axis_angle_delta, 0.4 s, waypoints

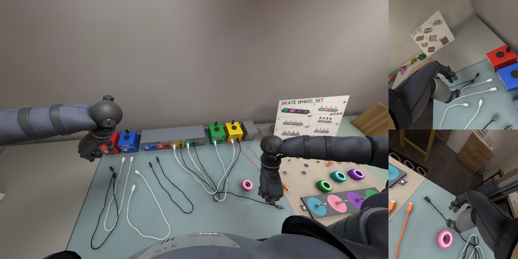R 240 -327 100, 1 -4 -100, -100 8 -1, 25, tips 15 27 124, 24 66 126, 6 67 125, -10 40 66, -22 39 60. L 420 300 244, 5 1 -100, 17 -99 0, 24, tips 15 -27 124, 23 -66 125, 6 -67 125, -10 -40 66, -21 -39 60. Base. Head -7 50. Camera 127 -9 680, 64 -8 -77, -12 -99 0

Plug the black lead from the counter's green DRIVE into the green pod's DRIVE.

right position: -4.7 -5.9 -3.3; rotation: -0.02 0.02 -1.00 15.6; gripper: 2.5; thumb: 0.0 0.0 0.0; index: 0.1 0.1 0.0; middle: 0.0 0.1 0.0; ring: 0.0 0.0 -0.1; little: 0.0 0.0 -0.1
left position: 0.0 0.0 0.0; rotation: -0.99 -0.01 0.15 0.7; gripper: 2.5; thumb: 0.0 0.0 0.0; index: 0.0 0.0 0.0; middle: 0.0 0.0 0.0; ring: -0.1 0.0 0.0; little: 0.0 0.1 0.0
